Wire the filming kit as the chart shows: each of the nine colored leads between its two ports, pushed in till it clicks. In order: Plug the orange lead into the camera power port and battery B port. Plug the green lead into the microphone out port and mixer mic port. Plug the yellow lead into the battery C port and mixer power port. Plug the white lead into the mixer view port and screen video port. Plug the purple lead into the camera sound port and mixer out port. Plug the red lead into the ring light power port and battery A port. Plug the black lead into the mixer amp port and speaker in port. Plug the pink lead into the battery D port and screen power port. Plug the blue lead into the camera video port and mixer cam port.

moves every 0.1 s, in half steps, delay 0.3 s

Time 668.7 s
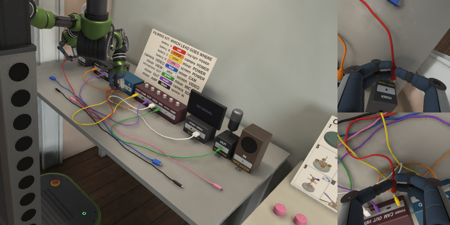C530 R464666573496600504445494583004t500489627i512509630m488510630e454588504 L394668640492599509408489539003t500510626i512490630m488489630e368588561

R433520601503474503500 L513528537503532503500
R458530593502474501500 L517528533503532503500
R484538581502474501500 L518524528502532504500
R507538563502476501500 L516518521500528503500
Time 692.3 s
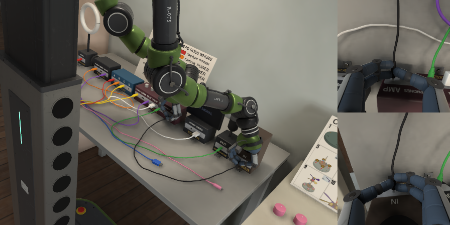C530 R598676481497600508423492563000t500491628i512509631m488509631e512588458 L530676543502600492430507571000t500508627i512491631m488491631e468573530

hold
R500496503 L500498503
R497498500t500508497i500487490m500487490 L499498502t500489492i500511493m500511493
Rt500503499i500495497m500495497 L497498500t500496498i500504498m500504498
R496498499t500499500i500501500m500501500 L496498499t500501500i500499500m500499500
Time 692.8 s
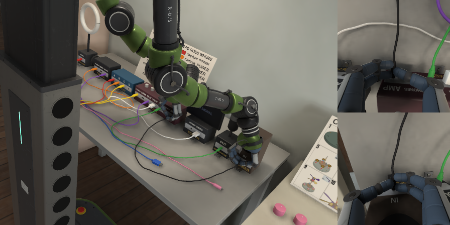C530 R599676481497600508423492563000t500491628i512509631m488509631e512588458 L530676543502600492430507571000t500508627i512491631m488491631e468573530

Rt500498500i500502500m500502500 Lt500502500i500498500m500498500
Rt500497500i500503500m500504500 Lt500504500i500497500m500497500
R494504495504502495500t500496500i500504500m500505500 L497504495503496497500t500504500i500496500m500497500
R492510491509506492500 L495510493507494495500t500502500
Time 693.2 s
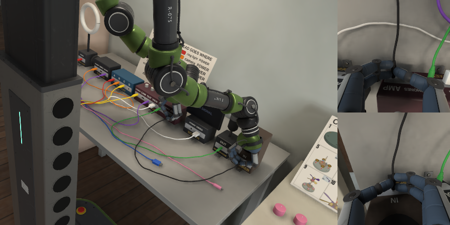C530 R599676481497600508423493563003t500490629i512510631m488509631e511588458 L530676543502600492430507571002t500508627i512490632m488489631e467574530

Rm500502500 L495508493507494495500t500502501i500498499m500498499
Rt500503501i500495499m500495500 L495504496t500499502i500506499m500505499
R497500500501502498500t500504501m500495500 Lt500498502i500506499
Rt500504501i500494500m500495500 L499500502t500502502
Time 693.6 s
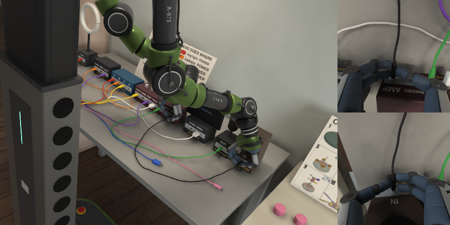C530 R598677480500599511424493564010t500486629i512514631m488514631e509588457 L530677542504600494428507569008t500512627i512486632m488486631e466574529

Rt500501500i500499500m500499500 Lt500501501i500501500m500501500
R499498502t500508495i500494497m500493497 Lt500494496i500505497m500505497
Rt500515490i500489493m500488493 Lt500486490i500509494m500510494
Rt500519485i500485490m500484490 Lt500482486i500513491m500513491
